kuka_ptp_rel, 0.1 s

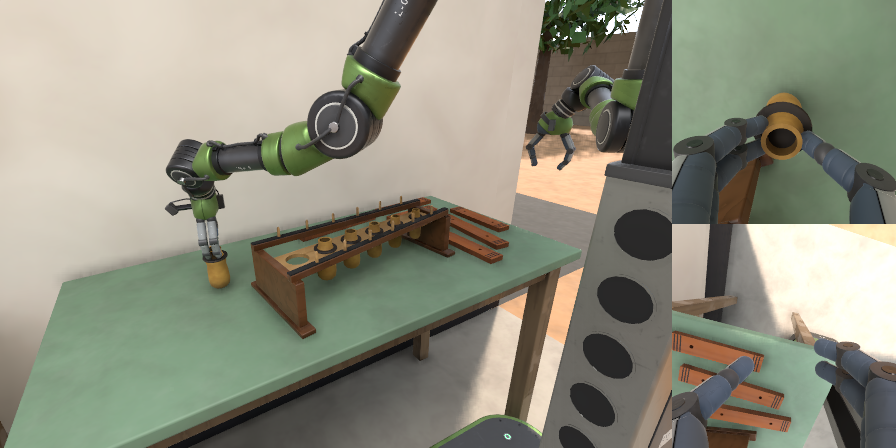R joints 46 -6 114 37 -91 117, 379 -437 208, 0 0 -100, -93 -38 0, 55, tips 0 -36 145, 12 35 147, -12 36 147. L joints 43 23 60 37 -64 111, 530 556 106, 0 0 -100, 97 -26 0, 27, tips 0 22 145, 12 -22 147, -12 -22 146. Torso joints 797. Base. Camera -305 623 475, 84 -40 -38, -45 -89 -4

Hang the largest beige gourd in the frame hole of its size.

R: GRIP(55.9)
L: PTP_REL {A1 0.08, A2 -0.80, A3 5.02, A4 -0.85, A5 -3.48, A6 2.54}
L: GRIP(11.6)
